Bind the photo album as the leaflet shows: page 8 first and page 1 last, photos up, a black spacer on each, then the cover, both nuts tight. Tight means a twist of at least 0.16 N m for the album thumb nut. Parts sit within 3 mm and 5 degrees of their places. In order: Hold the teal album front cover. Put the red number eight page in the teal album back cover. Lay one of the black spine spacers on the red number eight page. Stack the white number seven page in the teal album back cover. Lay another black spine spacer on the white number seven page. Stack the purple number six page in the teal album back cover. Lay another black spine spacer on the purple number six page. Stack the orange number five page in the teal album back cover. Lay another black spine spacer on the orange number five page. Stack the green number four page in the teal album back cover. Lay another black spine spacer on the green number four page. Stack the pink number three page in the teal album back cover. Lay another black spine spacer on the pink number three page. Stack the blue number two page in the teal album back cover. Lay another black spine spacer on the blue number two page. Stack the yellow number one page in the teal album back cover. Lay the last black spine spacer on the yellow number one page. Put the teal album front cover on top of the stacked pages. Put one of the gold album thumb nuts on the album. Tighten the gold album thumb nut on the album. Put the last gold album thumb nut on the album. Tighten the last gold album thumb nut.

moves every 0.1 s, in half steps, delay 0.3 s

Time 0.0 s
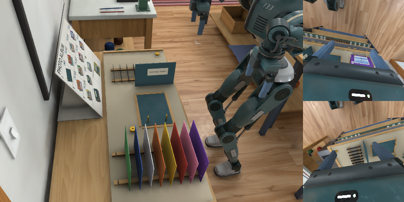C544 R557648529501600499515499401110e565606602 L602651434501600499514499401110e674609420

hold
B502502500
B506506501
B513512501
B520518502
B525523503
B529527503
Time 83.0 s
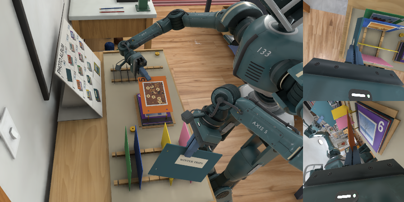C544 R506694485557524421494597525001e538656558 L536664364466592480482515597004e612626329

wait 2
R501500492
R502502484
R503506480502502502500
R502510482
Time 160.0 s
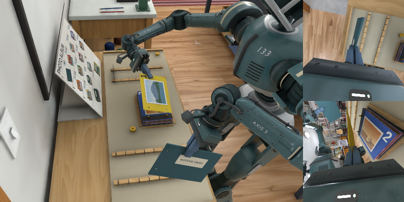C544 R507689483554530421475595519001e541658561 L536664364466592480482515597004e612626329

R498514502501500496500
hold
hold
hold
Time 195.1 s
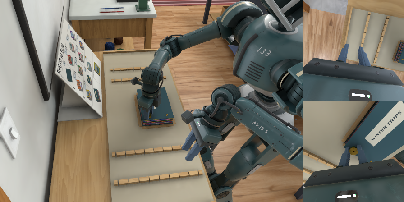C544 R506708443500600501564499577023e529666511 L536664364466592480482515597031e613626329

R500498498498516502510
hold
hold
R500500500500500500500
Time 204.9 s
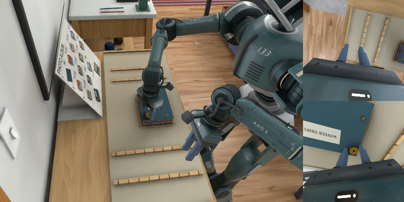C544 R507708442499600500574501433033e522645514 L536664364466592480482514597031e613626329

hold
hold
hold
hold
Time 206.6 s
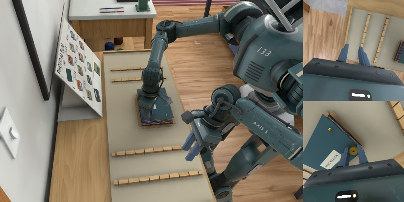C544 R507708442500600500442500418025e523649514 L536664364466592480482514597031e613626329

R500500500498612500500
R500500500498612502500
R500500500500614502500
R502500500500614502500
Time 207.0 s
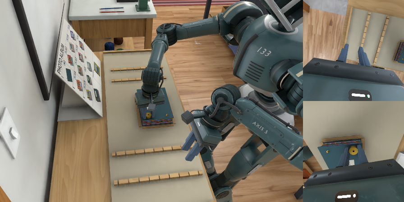C544 R506708442500600500401500490025e524652514 L536664364466592480482514597031e613626329

R502500500498612502500
R502500500498610500500
R502500500500610500500
R502500500500612500500
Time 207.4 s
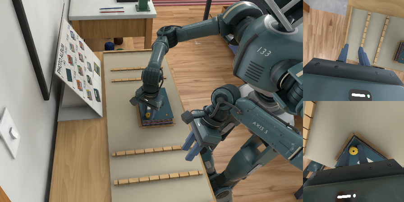C544 R506708442499600500428499570025e525656514 L536664364466592480482514597031e613626329

R502500498498612500500
R502500498498612500500
R502500498498612500500e511526495
R502500498498610500500
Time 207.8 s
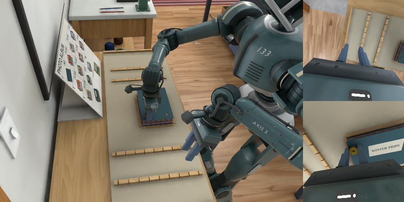C544 R506708442499600501505499600025e526659513 L536664364466592480482514597031e613626329

R502500498498596500500
R500500498498576502500
R500500498498544502500
R500498498498516500510
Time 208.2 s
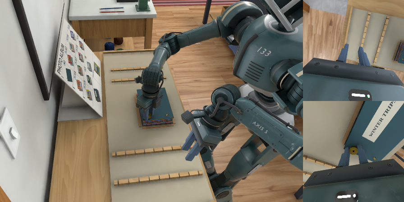C544 R506708442500600501576500565024e528664512 L536664364466592480482514597031e613626329

R500498498498502500508
hold
hold
R500502500500496500500
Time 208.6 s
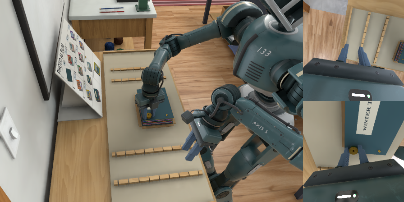C544 R507708442500600500587500549032e528665512 L536664364466592480482514597031e613626329

R500502500500476500500
R500500500502452500500
R500500502502422500500
R500500502500398500500
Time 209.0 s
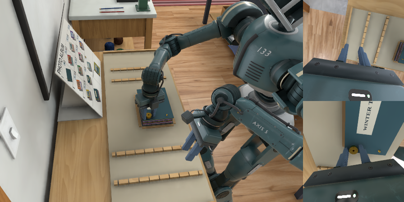C544 R507708442500600500583500555032e528665512 L536664364466592480482514597031e613626329

R498498500500390500500
R500500500502388500500
R500500500502388500500
R500500500500388500500
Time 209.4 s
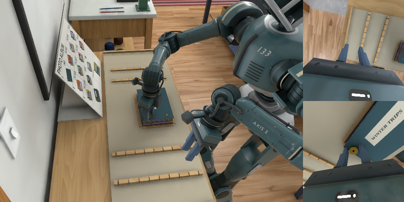C544 R506708442499600500527500596032e526660513 L536664364466592480482515597031e613626329

R500500500500388498500
R500500500502390500500
R500500500502388500500
R500500502502388500500
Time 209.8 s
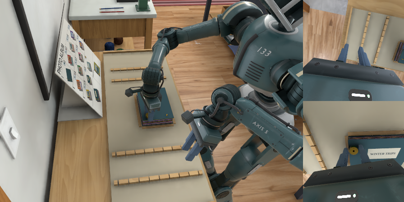C544 R506708442500600500445500584032e525656514 L536664364466592480482514597031e613626329

R500500502500388498500
R500500500500388498500
R500500500500390500500
R500500500502388500500
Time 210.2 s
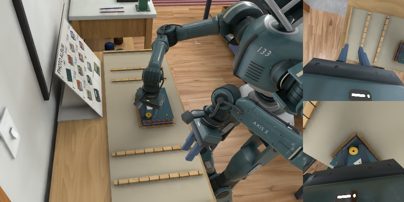C544 R507708442499600500401499512032e524652514 L536664364466592480482514597031e613626329

R500500500502388500500
R500500498500388498500
R500500500502390498500
R500500500502388500500e500496502
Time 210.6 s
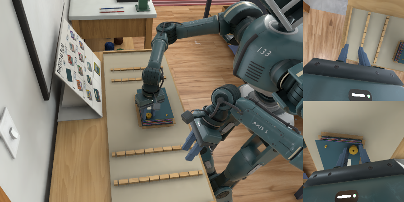C544 R507708442499600500426500433032e523649514 L536664364466592480482514597031e613626329

R500500500500388500500
R500500502500388498500
R500500500502388500500
R500500500502390500500
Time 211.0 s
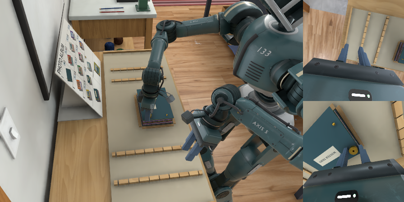C544 R507708442499600500502500400032e523648514 L536664364466592480482514597031e613626329

R500498500502404500500
R500500500500424500500
R500500500500454500500
R500500500500486500467
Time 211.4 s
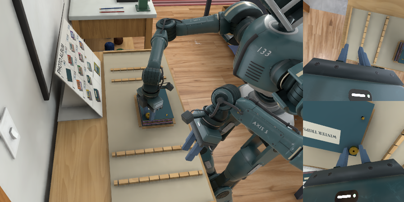C544 R507708442499600500574501432032e522645514 L536664364466592480482514597031e613626329

R500500500500498500500
hold
hold
hold
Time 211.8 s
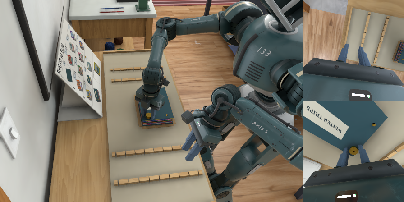C544 R507708442499600500586501449024e522645515 L536664364466592480482514597031e613626329

hold
R498500500500524500500
R498500500500552500500
R498500500500580500500
R498500500500602500500
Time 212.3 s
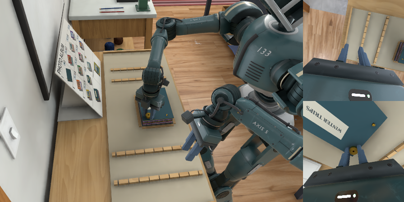C544 R507708442499600500582500443023e522645514 L536664364466592480482514597031e613626329

R498500500498612500500
R500500500498614502500
R500500500498614502500
R500500500498612500500
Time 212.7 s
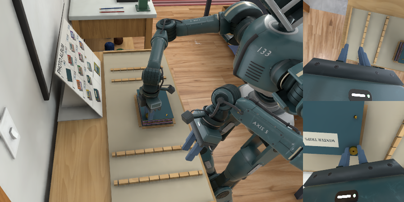C544 R507708442500600500525500403023e522647514 L536664364466592480482514597031e613626329

R500500500498612500500
R500500500498612502500
R500500500498614502500
R500500500498612502500
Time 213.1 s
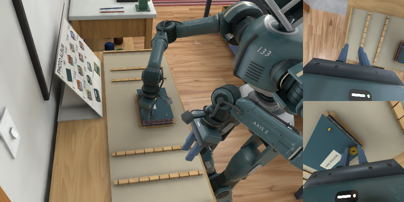C544 R507708442500600501443500418023e523649514 L536664364466592480482514597031e613626329

R500500500498612502500
R500500500498612502500
R500500500498614502500e506522501
R500500500498614502500
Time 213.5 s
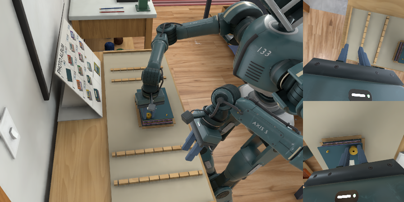C544 R506708442500600501401500490023e523652514 L536664364466592480482514597031e613626329

R500500500500610502500
R502500500500610502500
R502500500498612502500
R502500500498612500500
